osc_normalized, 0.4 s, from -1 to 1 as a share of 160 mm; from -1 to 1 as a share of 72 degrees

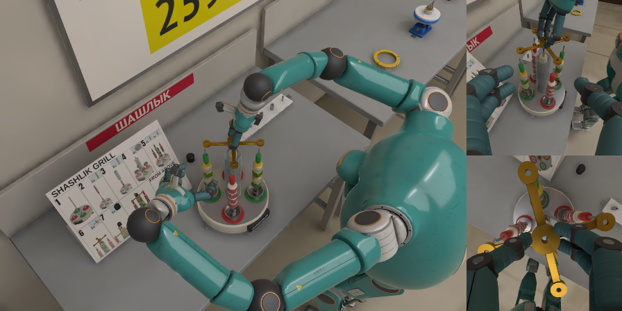R 491 134 368, 26 8 -96, 35 -94 2, 25, tips 0 -22 145, 12 19 146, -12 22 147. L 472 346 451, 9 -88 -47, -100 -10 0, 73, tips 0 45 146, 12 -44 147, -12 -44 147. Base. Camera 91 804 1334, 31 -51 -80, -86 -51 0

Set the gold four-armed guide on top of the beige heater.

[0.012, 0.008, -0.052, 0.003, -0.005, -0.001, 0.84, 0.000, 0.000, 0.000, 0.000, 0.000, 0.000, 0.000, 0.000, 0.000, 0.000, 0.000, 0.000, 0.000, 0.000, 0.000, -0.16, 0.000, 0.000, 0.000, 0.000, 0.000, 0.000, 0.000, 0.000, 0.000, 0.000, 0.000, 0.000]
